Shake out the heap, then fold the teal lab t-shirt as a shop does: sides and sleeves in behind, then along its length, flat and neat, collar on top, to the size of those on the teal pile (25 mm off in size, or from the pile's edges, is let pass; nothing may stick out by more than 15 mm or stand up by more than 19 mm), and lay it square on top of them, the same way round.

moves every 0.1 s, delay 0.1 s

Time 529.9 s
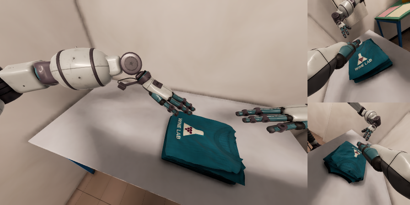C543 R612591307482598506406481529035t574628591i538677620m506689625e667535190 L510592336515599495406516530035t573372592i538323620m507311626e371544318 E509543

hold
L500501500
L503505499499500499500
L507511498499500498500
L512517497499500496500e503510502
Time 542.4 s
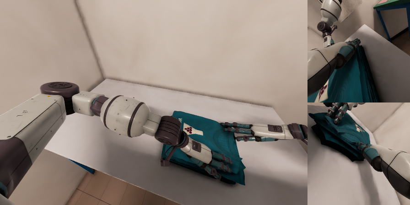C543 R621631320493598520411485543036t574628591i537678619m506690626e668543197 L548632294518598506404516525036t573372592i538323619m506310625e406569332 E509543

L500503500
Ri501498502
R500502500m500498502 Li500501502
R501503500 L500503500m501505506
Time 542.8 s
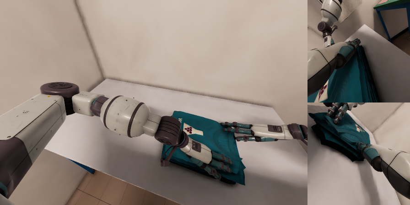C543 R621631320493598521411485543036t574628591i537678619m506690625e668544197 L548632294519598506405517525036t573372592i538323619m506310625e406570332 E509543

Li500502502
R502503500 L501504500
R503503499 L502503500
Ri501498503 L502503500
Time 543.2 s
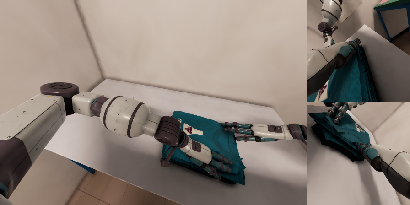C542 R622632320493598521411484543035t574628591i538678619m506690625e668544197 L548632294519598506405517525035t573372592i538323619m506310625e406570332 E509543

R504503499m501499503 L503503499m502505505
R504503499 L503504499
R504503499 L503504499
R504503499i500496504m500497503 L503503499
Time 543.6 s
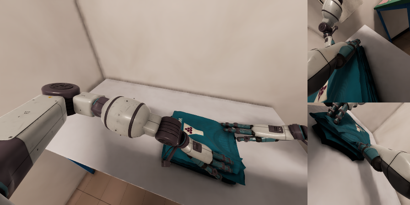C543 R622632319493598521411484543037t573628591i538679618m506691625e668543197 L549632294520598506405518525034t573372592i538323620m506311626e406571332 E509543

R504503499 L504503499i500500501
R504503499i500496504
R504504499 L503503499m501503504
Ri500497504m500497503
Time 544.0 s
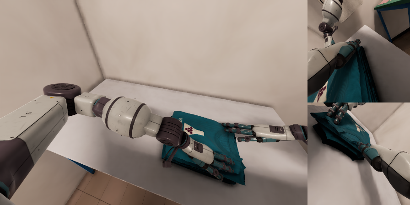C543 R623632319493598521411484543036t573628591i538678619m506690625e668543196 L550632293520598506405518524035t573372592i538323620m506311626e407571332 E509543

R503503499
Ri500496505 Li499501500
Rm501496504 Lm502503503
hold
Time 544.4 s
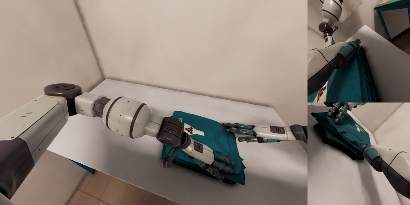C543 R624632319492598521411484543036t573628591i538678619m506690625e668543196 L550632293520598506405518524035t573372592i538323620m506311626e408571332 E509543

hold
hold
L501503500i500500501
Ri500496505
R503504500 L502503500
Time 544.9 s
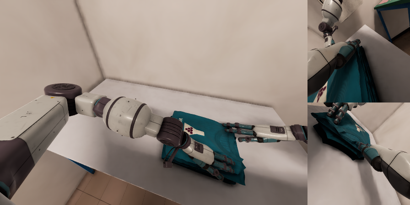C543 R624632319492597521411484543035t573628591i538678619m506689625e668543196 L551632293519598506405517524035t573372592i537322619m506311626e408571332 E509543

L502504500
R504504499m501497504 L503504500
R504504499i500495504
R504504499 L503503499
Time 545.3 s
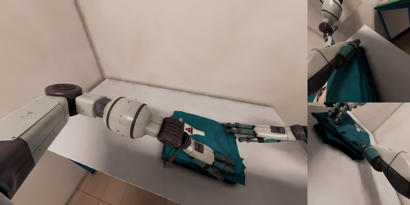C543 R624632319492597521411484543036t573628591i538678619m506690625e668543196 L551632293520598506405518524035t573372592i537322619m507310626e408572332 E509543

R504504499 L504503499i500501501
R505504499 L504504499
R506504499i499496504 L504504499m501503503
R505504498 L504504499
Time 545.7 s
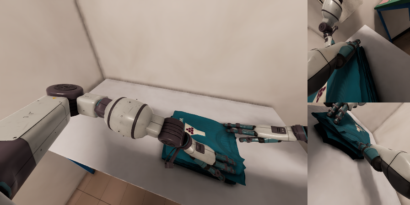C543 R625632319492597521411484543035t573628591i538677619m507690625e668543196 L552632293520598506405518524035t573372592i537323620m507311626e409572332 E509543

R505504498m500496505
R505504499 L503504499
R505504499i500497505 L503504499i501501500
Rm500495505 L504504499
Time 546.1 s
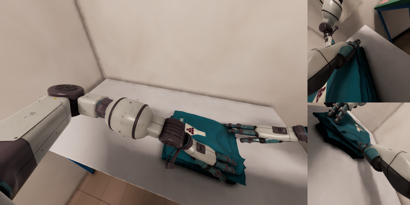C542 R626632318492597521411484543036t573628591i537677619m506691625e668542196 L553633293520598506405518524035t573372592i537323620m506311626e410573332 E509543

R504504499
Rm500495505 Lm501502503
hold
hold
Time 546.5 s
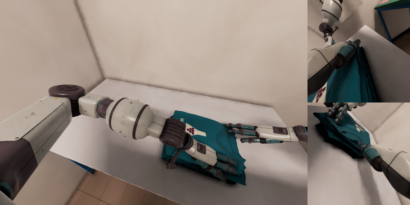C542 R626632318492597521411483543035t573628591i537678620m506690625e668542195 L553633292520598506405518524035t573372592i538323619m506310625e410573333 E509543

Ri501495504
Li500500501m501503504
Rm501496505
R504504500 L502504500
Li499501502m501504504
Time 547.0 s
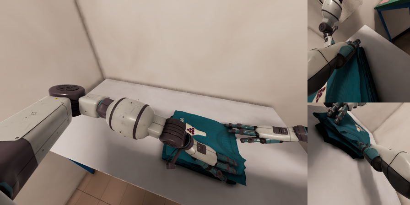C543 R626632318492597521411483543035t573628591i537677619m506690626e668542195 L553633292520598506405518524036t573372592i538322619m506310625e411573333 E509543

R505505499m501495505 L503504499
L503504499i499502502
R505504499i500496505 L503505498
R506504499 L503505498
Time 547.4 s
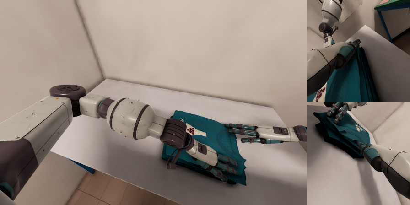C543 R627632318492597521411483543035t573628591i538677619m507690625e668542195 L554633292520598506405518525035t573372592i537322620m506310626e411573333 E509543

R506504499i500496505 L503504498
R506504498 L504504498m502503504
R506504498m500495506 Li501501501m503503504
R506504499 L504505499
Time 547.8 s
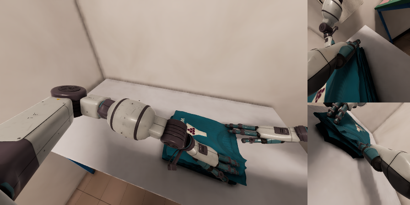C543 R627632318492597521411483543035t573628591i538678619m507690625e668542195 L555633291520598506405518524035t573372592i537323620m505310626e412574333 E509543

R505505499 L503504499m503504504
R505504499 L503504498
R505504499 L503504498
R505504499 L503505498
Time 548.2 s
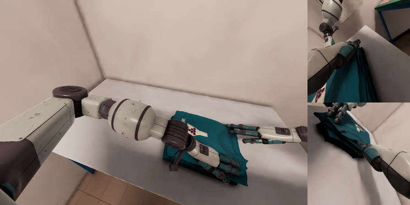C542 R628632317492597521411483542035t573628591i538677619m507690626e668542195 L555633291520598506405518524035t573372592i537323619m506310625e413575333 E509543

Ri499496505 Lm503504504
R505504499m499495505 L503504499
hold
hold
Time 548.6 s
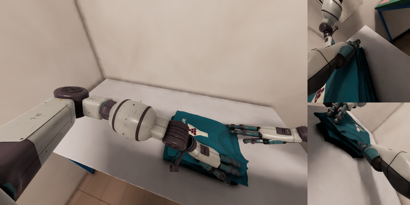C542 R629632317492597521411483542035t573628591i538678619m506690626e668542195 L556633291520598506405518524035t573372592i538323619m506310625e414575333 E509543

Rm500495505 L501504499m504504505
hold
Ri499495505 Lm504504505
hold
Li500501502
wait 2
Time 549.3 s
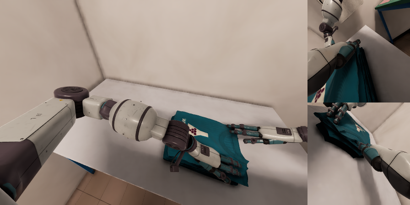C543 R629632317492597521411483542035t573628591i538677619m506689626e668541195 L556633291520598506405518524035t573372592i538322619m506310626e414575333 E509543

hold
hold
Rm501496505 Lm504504505
hold
hold
Li500502501m504504504
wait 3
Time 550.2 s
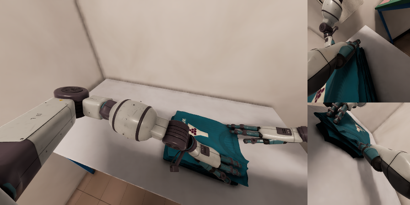C542 R629632317492597521411483542035t573628591i538677619m506689626e668541195 L556633291520598506405518524035t573372592i538323619m506310626e414575333 E509543

Lm505504505
hold
Rm500496504
Ri499496505 Lm504505505
Li500501503
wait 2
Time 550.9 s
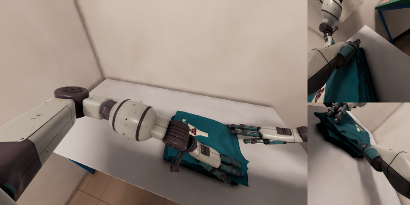C542 R629632317492597521411483542035t573628591i538677619m506689626e668541195 L556633291520598506405518524036t573372592i538322619m507310625e414575333 E509543

Li499500500
Rm501497504 Li500499499
hold
Li500499499
Ri499495505 Li500500499m503505506
hold
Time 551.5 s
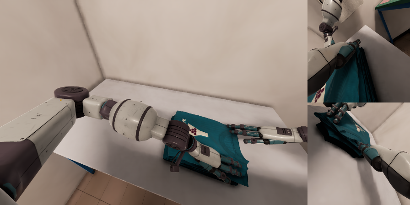C542 R629632317492597521411483542035t573628591i538677619m506690626e668541195 L556633291520598506405518524036t573372592i538321618m507310625e414575333 E509543

Lm503506506
Li500500498
Li500500497
R502503500 L500503500i500499496
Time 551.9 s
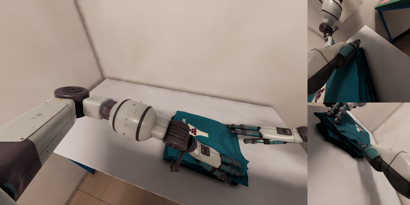C542 R629632317492597521411483542035t573628591i538677619m506690626e668541195 L556633291520598506405518524035t573372592i538323620m506311625e414575333 E509543

Li500498494
R502502500 Li500500498
Rm500497503 L501502499m503506507
Li500499501
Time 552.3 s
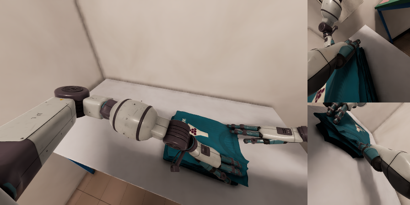C542 R629632317492597521411483542035t573628591i538677620m507689626e668541195 L556633291519598506404517524036t573372592i538321615m506310625e414575333 E509543

R502502500i499496504 Li500499501
L500503500i500501503
Ri499497504 Li500503504
L501502500
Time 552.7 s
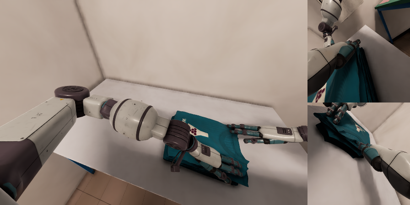C543 R629632317492597521411484542034t573628591i537676620m506689626e668541195 L556632291519598506404517524036t573372592i538321617m506311626e414575333 E509543

R503502499m500498502 L501502499
Ri499497503 L501503499i499501502m503505506
R503502500 L501503499
R503502500m500498502 L502502499
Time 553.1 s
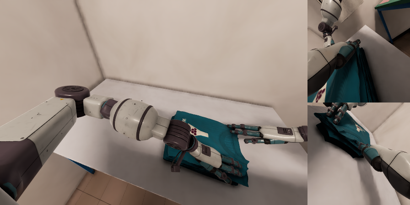C543 R629631317493598521411484542035t573628591i537677620m506689626e668541194 L556632290519598506404517524035t573372592i538322619m506311627e415575333 E509543

R504502499 L503502499
R504502499i500498502 L503503499i500501501m503504504
R504502499 L503503499m503503503
Lm503502502
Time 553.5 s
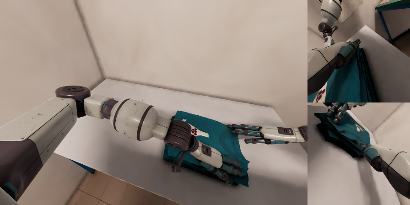C543 R630631317493598521411484543035t573628591i537677620m506689626e668541194 L557632290520598506405518524034t573372592i537323620m506312628e415575333 E509543

R503502499m500499502 L503502499
R503502499 L503502498m503502501
R504502499 Lm502501501
Rm500498502 L502502499
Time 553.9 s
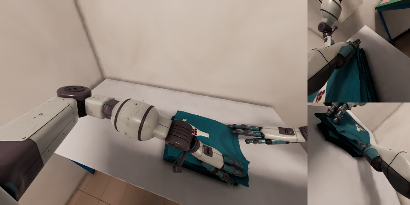C543 R631631316493598521411485543035t573628591i537677619m506690626e668541194 L558632290519598506404517524034t573372592i538323620m507312627e416575333 E509543

Li500500499
R502502500 L502501499
Rm500498501 Li500499499
Lm501501502
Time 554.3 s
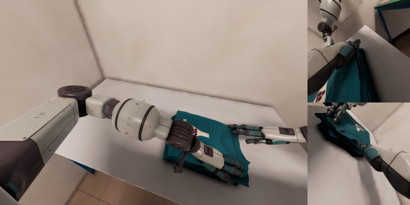C543 R631631316493598520411485543035t573628591i537677619m506689626e668540194 L558632290519598506404517524035t573372592i538323619m507311626e417575334 E509543

L501502500m501501501
Ri501498503
Rm501499502 Li500501501
hold
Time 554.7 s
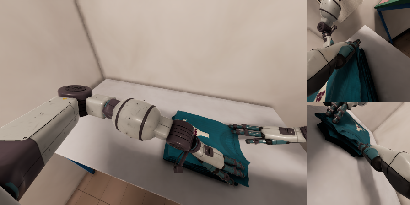C543 R631631316493598520411485543035t573628591i538678619m506689626e668540194 L558632290518598506404516524036t573372592i538322619m507310625e417574334 E509543

Lm500502502
hold
Rt499500500m500499501
Ri500497502
Lm500502503
hold
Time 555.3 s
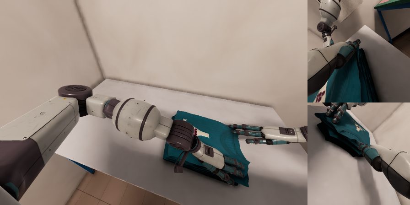C543 R631631316493598521411485543035t572628591i538677620m506689626e668540194 L558632290518598506404516525035t573372592i538323619m507310625e417574334 E509543

hold
Rm500500501
Li500501501
Lm499502502
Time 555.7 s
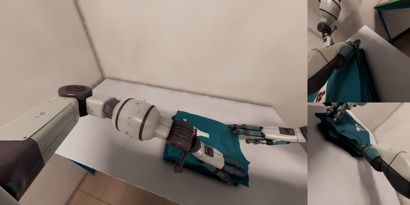C543 R631631316493598520411485543035t572628591i538677619m506690626e668540194 L558632290518598506404516525035t573372592i538323619m507310626e417574334 E509543

Ri499498503
Rm500499500
Li500500501
hold
Ri500498503m500499501
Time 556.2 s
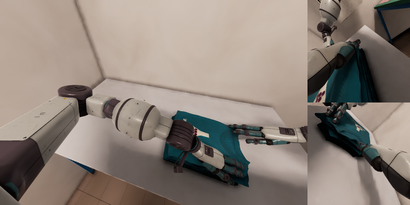C543 R631631316493598521411485543035t572628591i537677619m506690625e668540194 L558632290518598506404516525035t573372592i538323619m506310626e417574334 E509543

hold
Li500500499
Li500501500
Ri500498502m501499502
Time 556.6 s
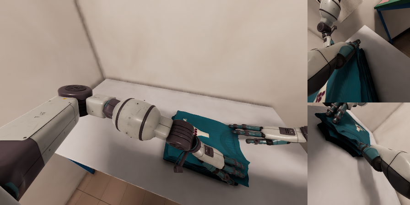C543 R631631316493598521411484543035t572628591i537677620m506690625e668540194 L558632290518598506405516525035t573372592i538323620m506310626e417574334 E509543

hold
hold
hold
Ri500498502
Lm500502502
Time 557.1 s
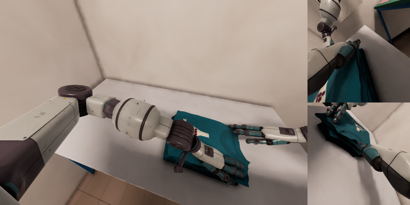C543 R631631316493598521411484543035t572628591i537677620m506690626e668540194 L558632290518598506404516525035t573372592i538323619m506310626e417574334 E509543

hold
Ri500498502
Rm500499500
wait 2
Lm501502503
R501501500m501499501 L500501500
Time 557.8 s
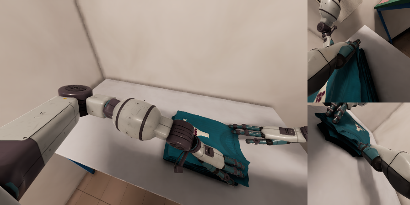C543 R631631316493598520411485543035t572628591i538677619m506690625e668540194 L558632290518598506404516525035t573372592i538323619m506310625e417574334 E509543

R501498500 L500496500i500500501
R501494500 L500489500
R502488500m500499501 L500480501500500503500m500502502
R501483500i500499501m500500501 L497473504m500501500
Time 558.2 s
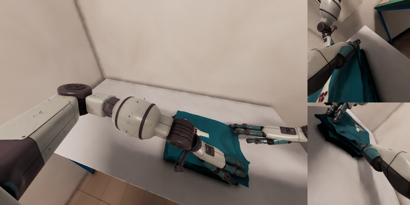C543 R631630316494598520411485543034t572628591i538676621m507689626e667540193 L558629289517598506404515525035t573372592i538323620m507312628e417573334 E509543

R500479499i500501499m499501500 L489472512500501501500m500499498
R497478497499499500500 L480475519498502500500m500498497
R495477496498498501500i500502498 L476476524497502500500e470466497
R492478495498497502500 L476476525497502500500i500500499e468465496
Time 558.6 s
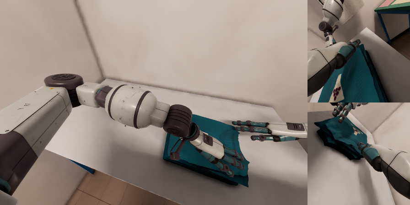C543 R631621315494598519411486542035t572628591i538676620m506690626e667537191 L552618295516599505405514526035t573372592i538323620m507311626e413562336 E509543

R492478495498497502500 L476476525498502500500e469471493
R492479494497497502500 L476477525498502500500e469478491
R492478494497497502500 L476478526498502500500e471481490
R491479494497497503500 L476480527497502500500e472487489
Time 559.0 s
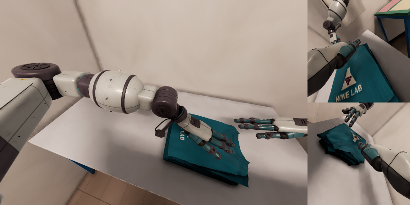C543 R627612313490598516409485539035t572628591i538677619m506690626e667535190 L542608305517598502406516529035t573372592i538323619m507311625e399550333 E509543

R491479494498497503500 L476481528
R491480494498497502500 L477483529498500501500
R490480494497497502500 L477485530498500501500
R490480494497497502500 L477485530
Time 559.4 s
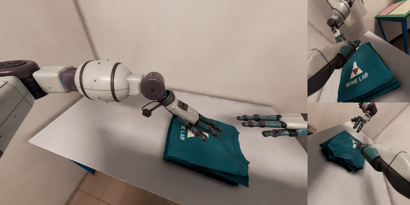C543 R624603310487598513408483535035t572628591i538677619m506690626e667533189 L533600316517598498406517530035t573372592i538323619m507311625e388547328 E509543

R489480494497497502500 L476486531498500500500
R489479494497497502500 L476485530e482497489
R490481494498497502500 L478486528498500501500e487495492
R491484494498497501500 L480487525e489495493
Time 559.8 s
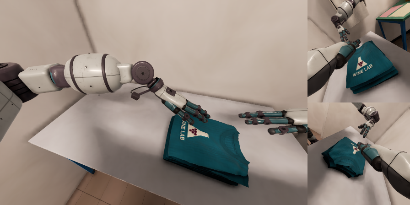C543 R619595307484598508407482532035t572628591i538677619m506690626e667533188 L523594329518598496406518530035t573372592i538323619m507311625e380547323 E509543

R493488495498497501500 L485491520e492498495
R495490497 L489493515e493497496
R497495499 L494497508499500500500
L498498503
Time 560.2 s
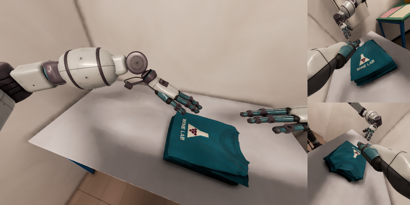C543 R616590305482598506406481529035t572628591i538677619m506690626e667533188 L517590336517598495406518530035t573372592i538323619m507311625e376546321 E509543

hold
hold
R501503494
R501507487500501500500
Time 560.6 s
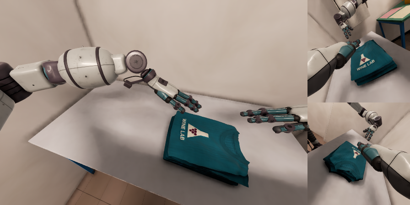C543 R616590305482598506406481529035t572628591i538677619m506690626e667533188 L516590336518598494406519530035t573372592i538323619m507311625e375546321 E509543

R501510479501502500500
R502513474501502500500
R503516469501502500500
R503518466501503500500
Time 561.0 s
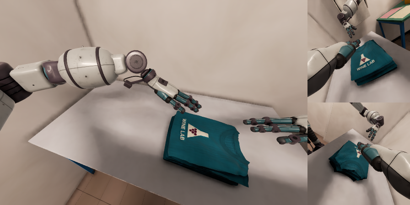C543 R617594296483598507407481531035t572628591i537677619m506690626e665526181 L516590336518598494406519530035t573372592i538323619m507311625e376546321 E509543

R503519465501503500500
R502518464501503500500
R502518464501503501500
R503518464501503500500
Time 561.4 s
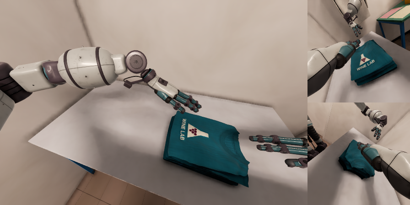C543 R618602282483598510408481535035t572628591i538677619m506690626e659515169 L516590336518598494406519529035t573372592i538323619m507311625e376546321 E509543

R502519465501503500500
R500519466501502500500
R495521467
R491522469
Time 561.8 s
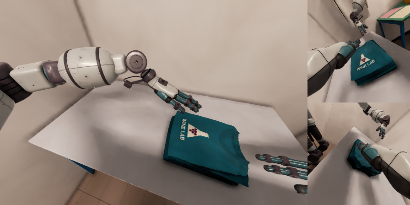C543 R618610268483598513410480538035t572628591i537677619m506690626e654508159 L516590336518598494406519529035t573372592i538323619m507311625e376546321 E509543

R488522470
R487522470
R487523471
R488525475
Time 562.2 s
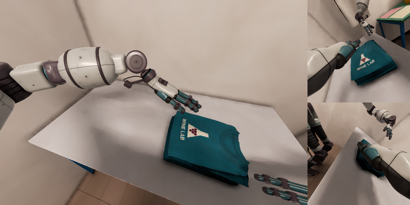C543 R613620255483598513410480538035t572628591i538677619m506690626e650505153 L517590336518598494406519529035t573372592i538323619m507311625e376546321 E509543

R492527484
R495529492
R497525496
R498518498
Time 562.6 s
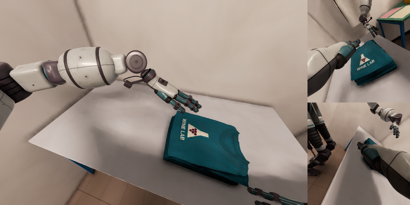C543 R610631249483598512410480538035t572628591i538677619m506690626e651508153 L516590336518598494406519529035t573372592i538323619m507311625e376546321 E509543

R499509499
hold
R500500500
hold
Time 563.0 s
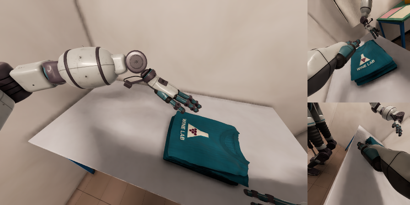C543 R610634249483598512410480538035t572628591i538677619m506690626e653510155 L516590336518598494406519530035t573372592i538323619m507311625e376546321 E509543

hold
R501500500
R501501501
R502502501
R502503502500501500500
R503503502
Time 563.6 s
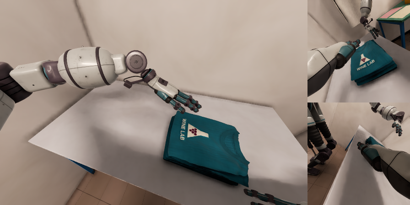C543 R610635249483598512410480538035t572628591i538677619m506690626e653510155 L517590336518598494406519530035t573372592i538323619m507311625e376546321 E509543

R503503502
R503501503
R502500504500500499500
R502500505
